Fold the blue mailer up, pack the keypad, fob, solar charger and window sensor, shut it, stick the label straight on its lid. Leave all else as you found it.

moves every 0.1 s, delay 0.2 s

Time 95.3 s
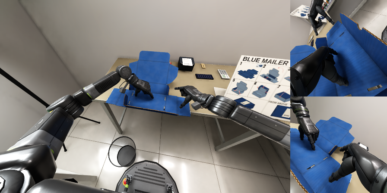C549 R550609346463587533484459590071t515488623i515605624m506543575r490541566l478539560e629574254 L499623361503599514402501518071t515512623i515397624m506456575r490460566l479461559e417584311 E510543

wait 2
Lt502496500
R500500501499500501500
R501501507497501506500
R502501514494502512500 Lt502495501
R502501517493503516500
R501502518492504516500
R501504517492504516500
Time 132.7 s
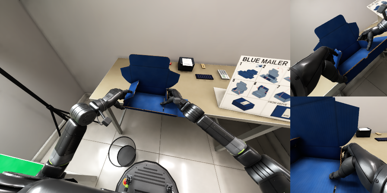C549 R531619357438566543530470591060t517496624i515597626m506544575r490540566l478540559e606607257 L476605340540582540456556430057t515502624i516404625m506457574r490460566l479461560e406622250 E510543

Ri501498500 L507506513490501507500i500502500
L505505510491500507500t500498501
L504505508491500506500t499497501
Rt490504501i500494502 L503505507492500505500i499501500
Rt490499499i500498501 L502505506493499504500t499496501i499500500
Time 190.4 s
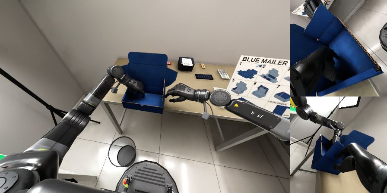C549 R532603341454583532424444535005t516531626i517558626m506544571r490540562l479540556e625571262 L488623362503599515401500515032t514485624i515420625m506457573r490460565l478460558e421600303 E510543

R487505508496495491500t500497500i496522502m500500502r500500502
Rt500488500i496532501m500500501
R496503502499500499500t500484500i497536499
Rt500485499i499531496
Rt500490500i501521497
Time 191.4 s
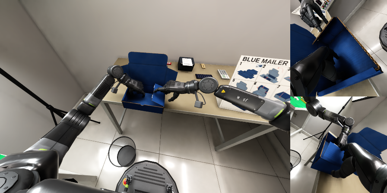C549 R527605344467592520412462530053t515507625i514606621m506544574r490540566l479539560e618565275 L488622362503599515401500515032t514485624i515420625m506457573r490460565l478460558e421600304 E510543

R492510510493493490500m500500497r500500498l500501498
R493509510493492491500t500507500i500486502r500500497
R496507507494495492500t500508499i500489500m500500497l500500497
R498505503496498491500t500510499i500489500r500501498
R500504501498500490500t500511499i501489499m500500498
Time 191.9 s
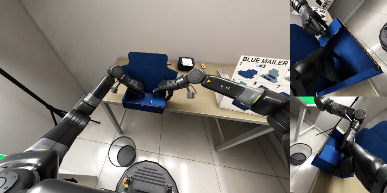C549 R524610348481598508405479523039t516512625i516588625m506544573r490540565l479539559e608562286 L488623362503599515401500515032t514485624i515419625m506457573r490460565l478460558e421600303 E510543

R500504500498500490500t500513499i501488499r500501498
R501506501498500489500
R501508501498500488500t500507500i500496500r499500500
R500511500497500487500m500500501
R500511500497500487500t500508499i500494500
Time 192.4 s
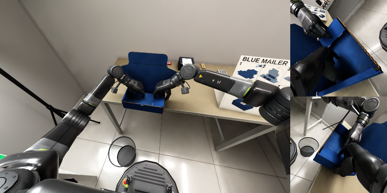C549 R524613348500600500402500521025t516520624i516576625m506544570r490541562l478539556e602556291 L488623362503599515401500515032t514485624i515420625m506457573r490460565l478460558e421600303 E510543

R500511500497500488500t500509498i500493499
R500510501498500490500t500509498i500493499
R499509501498500491500t500510498i500494499m500500499r500500499
R498507500498500492500m500500498l501501499
R497506500499500493500t500503500i500499500m500500499l500500499
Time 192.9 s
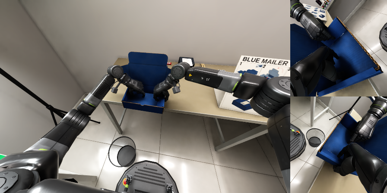C549 R526618348521598495405522521017t516525624i516570624m506544570r490541562l478539556e594552296 L488623362503599515401500515032t514485624i515419625m506457573r490460565l478460558e421600303 E510543

R497506501499500494500t500499500i500502500m500500501r500500501l500500501
R498506500499500496500r500500501l500499501
Rt500500501i500503501m500500505r500499505l501500504
Rt501512498i501491499m500500503r500500503l501500502
R499502500t502526493i503478494m500500499r500500499l501501499
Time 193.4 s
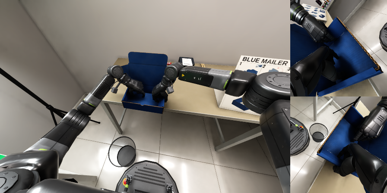C549 R526620348532594493408533520020t515522624i515570624m506543570r490541562l478539556e588550299 L488623362503599515401500515032t514485624i515420625m506457573r490460565l478460558e421600304 E510543

Rt504537486i505467487
Rt502530490i504469488m500500497r500500497
Rt503528490i505473489m500500497r500500497l500500498
Rt503532487i504480491m500500497l500500498
Ri500494498m500500497r500500497l500500498
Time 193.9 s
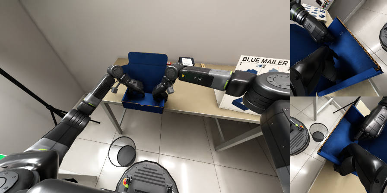C549 R526621348533594493408533520007t516529623i516559622m506543570r490540562l479540556e588550298 L488622362503599515401500515032t514485624i515420625m506457573r490460565l478460558e421600303 E510543

R495501500t504534484i500491496m500500497r500501497l500501498
Rm500500497l500501498
R495502501t505534483i502488494r500501498l500501498
Rm500501498r500501498l500501498
R495502501
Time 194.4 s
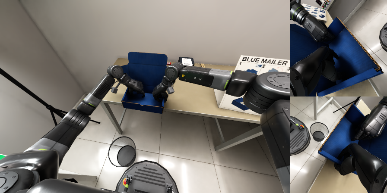C549 R527620348533594493408534520000t515532622i517551620m506543565r490541558l478541553e588550299 L488623362503599515401500515032t514486624i515420625m506457573r490460565l478460558e421600304 E510543

Rr500501499
R495502501m500501499r500501499
hold
R496501500500499501500
R497501500500499503500
R498500500500500504500
R498500500501500504500
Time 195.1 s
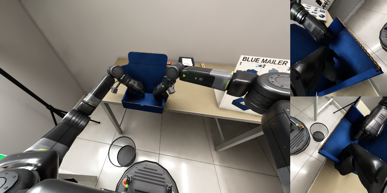C549 R527620348532594493408533520000t516533622i518551620m506545563r490543556l478542551e589550298 L488623362503599515401500515032t514486624i515420625m506457573r490460565l478460558e421600304 E510543

R498500500501500505500
R499499500501500505500t506533483i502488495
R499499500501500504500
hold
hold
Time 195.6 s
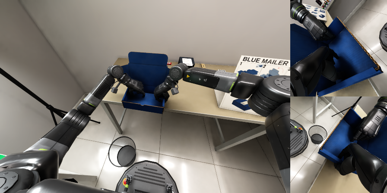C549 R527620348526596495406526519000t516533622i517551620m506545563r490544556l478542551e593552296 L488622361503599515401500515032t514485624i515419625m506457573r490460565l478460558e421600303 E510543

Rt505528487i501493496
Rt504521492i500499500
Rt504517494i500505502
Rt504513496i499508503
R500499500t504510497i499509503
Rt500506498i500502500
Rt500506499
Rt500504500i499500500m500500502r500498502l501499502
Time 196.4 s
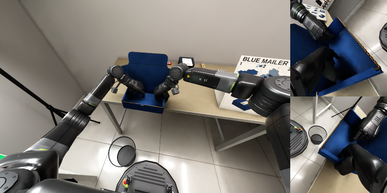C549 R527620348525597495405526519005t516532622i517558623m506545562r490544556l478542551e593552296 L488622361503599515401500515032t514485624i515419625m506457573r490460565l478460558e421600303 E510543

R501498500500501502500t500498501i499507502m500500505r500497506l501497504
R502497500500501503500t499495501i498509503m500499510r500496507l500499505
R502494500501501504500t500495501m500499509r500498508l500499504
R504489500502501507500r500499506
R505485500502500511500r500500504l500500502
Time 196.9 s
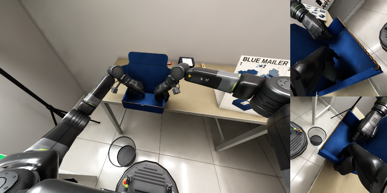C549 R527619347522597495405523520013t515528624i515566625m506544570r490541562l478540555e594552296 L488622362503599515401500515032t514485624i515419625m506457573r490460565l478460558e421600303 E510543

R505488500503500514500m500500501r500499502
R504492500503500516500r500499500l501500502
R504496499503500517500t500501500r500500499
R504498500503500518500m500500501
R503499500504500518500
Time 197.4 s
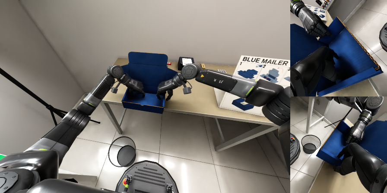C549 R528613347499600500402499520016t515525625i515568626m507544574r490540567l478540558e603556290 L488622362503599515401500515032t514485624i515419625m506457573r490460565l478460558e421600303 E510543

R502499500503501516500t500502500i500498500
R501500500t500506499i501493499m500500499r500500498
R500501501500500502500t500504500i500495500m499500500r500500499
R499502501t500503499i500497499
R500503500500500500500t500499500i499500500
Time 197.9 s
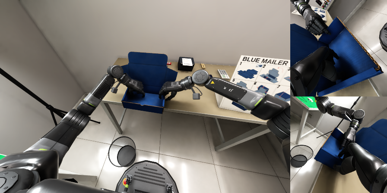C549 R528612347475597505405474520010t515529624i515564625m507544574r490540566l479540559e610566282 L488622362503599515401500515032t514485624i515420625m506457573r490460565l478460558e421600303 E510543

R500502500t500504500i500497500
Rt499503500
R499501501t500504500i501495500
R499502501t500504500i501495500
R499503500t500499500i500495500
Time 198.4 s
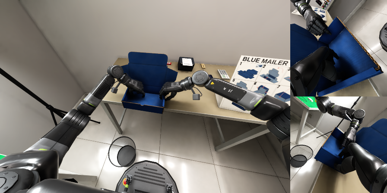C549 R528613347475597505406474520004t515533624i516560625m506544574r490540566l479540559e611567282 L488622362503599515401500515032t514485624i515420625m506457573r490460565l478460558e421600303 E510543

R500504500i500495500
R500507500i500495500
R500510500t501505499i501496498
R500512500t501510498i502492497m501500499r500500498l500500499
R501514500t501514496i502490495m501500497r500500497l500500497
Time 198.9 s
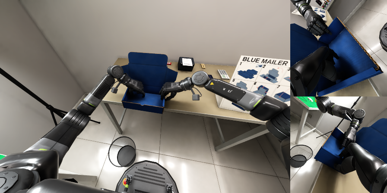C549 R528614348474596506406474520003t515532624i516555626m506544572r490540566l479540559e611567282 L488623362503599515401500515032t514485624i515419625m506457573r490460565l478460558e421600304 E510543

R501515500m500500497
R501516500m500500498r500500497l501500498
R500517500t501511497m500500498r500500497l501501498
R500518500m500500498l501501498
Rr500500497l500500498
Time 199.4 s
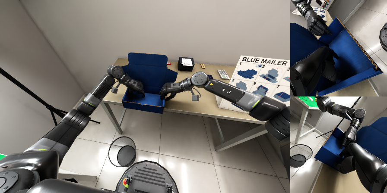C549 R528615348475596507406474520001t515534624i517554625m506546567r490540563l479540556e610568283 L488623362503599515401500515032t513485624i514419625m506457573r490460565l478460558e421600304 E510543

Rl500500498
Rm500498500r500501497l500500498
hold
R500514499t501513496i502489496l500501498 L498509500
R500510499498500499500t501514496r500501499 L497499500498501501500
R500505500498500498500i502488496m500498500 L497488499
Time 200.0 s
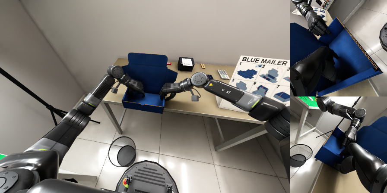C549 R528615348475597507406474520002t515534624i517553625m506548565r490541558l479540552e610568283 L488623362503599515401500515032t513485624i514419625m506457573r490460565l478460558e421600304 E510543

R500500499498500498500r499501499 L498477499500502500500t501501500m500500501r500500501l500500501
R500497499499500498500i502488495m500498499r499501499 L497470498500502499500i500501500
R500497499 L494467497498501499500
L492466496497500498500t500497500i499504500l501501501
L489470497496500497500t500496500i500504500
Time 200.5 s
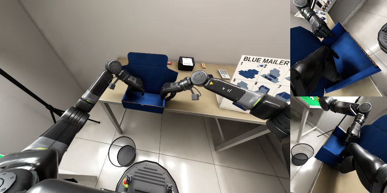C549 R528614347478597505405478520001t516534624i517554625m506546565r490542556l478541551e610566282 L487614360503599514402500517036t515488624i515418625m506457574r490460566l478460559e420596305 E510543

L486478498495501497500t500499500i500501500
L483487499495502497500t500496500i500503500
L481495500495502497500i500504500l500500499
L481499500495502496500t500501500i500501500l500499500
L482503499495502495500t500496500i500504500
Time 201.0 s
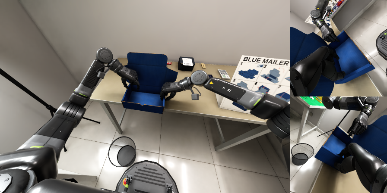C549 R528614347478597505405478520000t516535624i518554625m506546564r490542556l478541551e610566282 L481601359507599507402506518032t515485624i515421625m506457574r490460566l479461560e418591307 E510543

L485513498495502493500t500496500i500505500
L489521497495501492500
L493521498497500493500t500496500i500505500
R500499499 L497517499498500496500t500496500i500505500
L499515499499500498500t500496500i500505500
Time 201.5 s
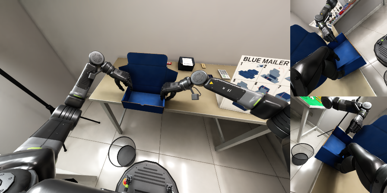C549 R528614347478597505405478521000t516535624i518554625m506546564r490542556l478541551e610566282 L472605359517598498404518521024t515481624i515427625m506457574r490460566l479460560e414593304 E510543

L500512498t500496500i500504500
L500506498t500496500
L501501499t500498500i500503500
Lt500494498i500507498m500500499r500500499l500500499
Lt501489497i502512497m500500497r500500497l500500497
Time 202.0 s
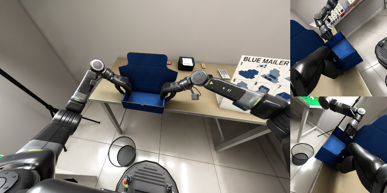C549 R528614347478597505405478521000t516535624i518554625m506546564r490542556l478541551e610566282 L471613358523597495405524520014t515475624i515434625m506457574r490460566l479460560e414597301 E510543

Lt501487497i502513496m500500497
L500499499m500500497r500500497l501500497
Lt500492498i500507498m500500497r500500497l501499498
Li501507498m500500497l501499498
Lt500492498i501508498m500500497r500500497l500500498
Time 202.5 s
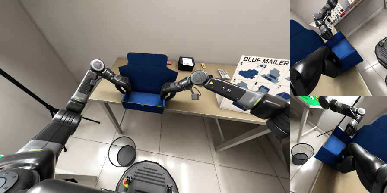C549 R528614347478597505405478521000t516534624i518554625m506546564r490542556l478541551e610566282 L471613358523597495405524520000t516466623i517444623m506457571r490460563l479460557e414597301 E510543

Lt500491498m500500497l500500498
Li502508497m500500497r500500497l500500498
Lt501490497i502509497m500500497l500499498
Lt501489497r499499498l500499498
Lm500499498
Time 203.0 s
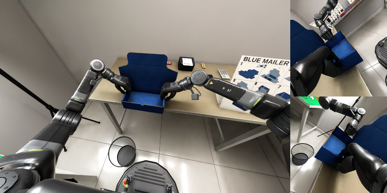C549 R528614347478597505405478521000t516534624i518554625m506546564r490542556l478541551e610566282 L471613358523597495405524520000t516465623i516445624m507456566r491460559l479460553e414597301 E510543

hold
Li501510497r500499499
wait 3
Rt502513496m500499499r500501499 Li501510496r500498499
R500498497
hold
hold
R501499500
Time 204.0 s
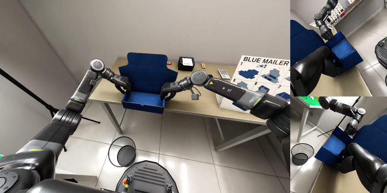C549 R528614346478597505405478520000t516534624i518554625m506545563r490543556l478541551e611566282 L471613358523597495405524520000t516465623i516445624m507455563r490457556l478459551e414597301 E510543

R501499503500499500500 L501500502
R502499508500498500500 L501500506500499499500
R502499517500497500500 L501499512500497499500
R502499524500496500500 L501499517500496500500
R503499529500496500500 L502500520500495501500
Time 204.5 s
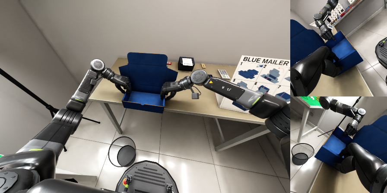C549 R529614348478598505404478519000t516534624i518554625m506545563r490543556l478541551e609566283 L471613360524597495405524520000t516465623i516445624m507455563r490457556l478459551e415596302 E510543

R504499531500495500500 L502499521501495500500
R503498530500495500500 L502499520501495500500
R503498527501496500500 L502500518500495500500
R502498519501497500500 L502499513
R501499512 L502499507501498500500
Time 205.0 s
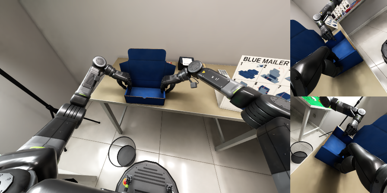C549 R530614364478597502403478511000t516534624i518554625m506545563r490543556l478541551e595567293 L472613370524597497404524512000t516465623i516445624m507455563r490457556l478459551e419592307 E510543

R501499505500499500500 L501499503
hold
hold
hold
Lt501483494i503516493
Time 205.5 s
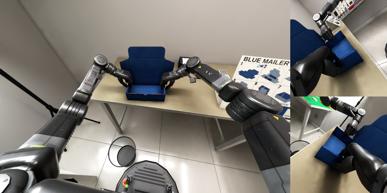C549 R531614370477597502403477508000t516534624i518554625m506545563r490543556l478541551e586566297 L473613375524597498403524508000t516465623i516445624m507455563r490457556l478459551e421590309 E510543

Rt501511497i500489496 Lt502481492i504519491
Rt501506499i500494498 Lt501490497i502510496
Rt500501500i501500500 Lt500501500i500499500
Rt501499500i501501500 Lt500502500
Rt500499500i500501500 Lt500502500i500498500
Rt500498499i500502499 Lt500502500i500498500
Lt500502500
hold
Ri500503500m500500502r500499501l500499501 Li499498500m500500502r500501502l500501502
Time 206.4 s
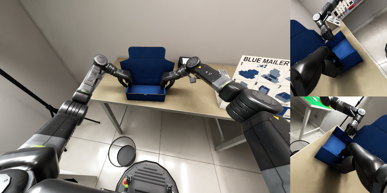C549 R531614370478597502403478508004t516532625i518556626m506545563r490543556l478541551e586566297 L473613375524597498403524508003t516467623i516442625m507455563r490457556l478459551e421590309 E510543

Rt499499501i498505501m500499506r500499502l501498503 Lt500503501i499494501r500502504
Ri498505501m500498507r500498506l500498505 Lt500504501i499493501m500501507r500503505l500502505
Rm500499507r500499504 Lm500501504r500501506l500501503
Ri499502500m500500505r500497504l500500502
Rm500501504r500498503l500501503 Lm500501504r500500503l501500502
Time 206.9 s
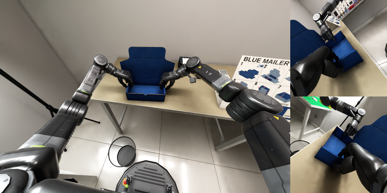C549 R531614370478597502403478508008t516530625i517562625m506543568r490541558l479539553e586566297 L473613375524597498403524508009t515470624i515437625m507456566r490459559l478460554e421590309 E510543

Rr500499503 Lr500500502
Rt500497500i499503500m500501504l501500502 L500495499t500503500i500497500r500500502
Rm500501504r500501502l501500501 L500487499m500500502l500500502
R500496498t500496500i500504500m500501504l501500501 L500478499t500505500i500496500m499499502r500500501
R500490498t500497500i500503500m500501504l500500501 L499471498i500497500l500500502
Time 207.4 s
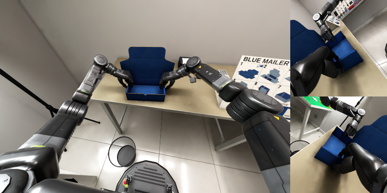C549 R531614370477597502403477508009t515530625i516564626m506543572r490539564l478540558e586566297 L473613375524597498403524508012t515472624i515434626m507458572r490459564l479461557e421590309 E510543

R501481499t500496500i500503500r500500501 L496469493500498500500t500504500i500496500
R502472499i500503500m500499499l500499501 L492473485500496501500t500504500i500496500
R504469492500501500500t500496500i500503500 L489477478500494501500t500504500i500496500
R507472481500503500500i500503500 L486478474500493501500t500504500i500496500
R511475471501505501500t500497500i500503500 L485479472499492501500t500504500i500496500
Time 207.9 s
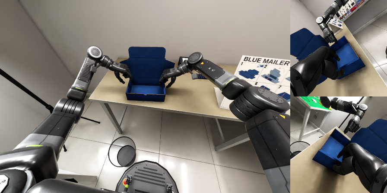C549 R531607370478597502403478508018t515524625i515569626m506544576r490540566l478540559e588562296 L471599372524597499403524505022t515479624i515428626m506457574r490459566l479461560e418588309 E510543

R514478462500506501500t500497500i500503500 L486479472499492500500t500505500i500495500
R517480458500506501500t500496500i499503500 L486483472500492501500
R518482457500506502500 L487491472499490502500t500505500i499495500
R521484460500505502500t500497500i500503500 L488497472499488502500
R528486463500505502500 L488499472499488502500t500506500i500495500
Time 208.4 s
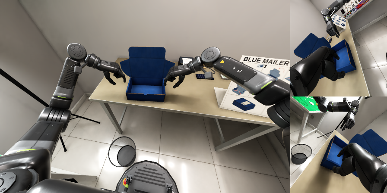C549 R536595356478597504404477516023t515520625i515574626m506543575r490540566l478539560e610557284 L463589359523597502403523492030t515484624i516422626m506457574r490459566l479461560e405591299 E510543

R533488465500504503500t500498500i500502500 L488499472499488502500t500504500
R534489465500504503500 L488499472499488502500t500506500i500494500
R533488466500504502500t500498500i500502500 L488499473499488502500i500496500
R534488466500504502500 L488499472499487502500t500506500i500494500
R534488466500504502500t500498500i500502500 L488500472499487502500t500505500
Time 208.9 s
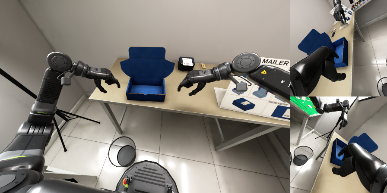C549 R552587335474596508407473525029t515516625i515577626m506543575r490540566l478539560e628555262 L455588343517598506407518468041t515492624i515414626m506457574r490459566l479461560e392593285 E510543

R533489465500504502500 L488499472499488502500t500506500i500495500
R526491473500503502500 L490499478499491502500
R512495487 L495499490499496501500t500502500
R502499498499500500500 L499500499
hold
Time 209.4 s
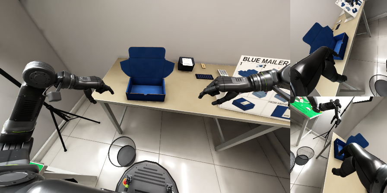C549 R569581318471595512411469532032t515514625i515579626m506543575r490540566l478539560e637554239 L449588330512599508416515448053t515500624i515407626m506457574r490459566l479461560e382593271 E510543

hold
hold
hold
R499498500500500501500
R497496501502500503500
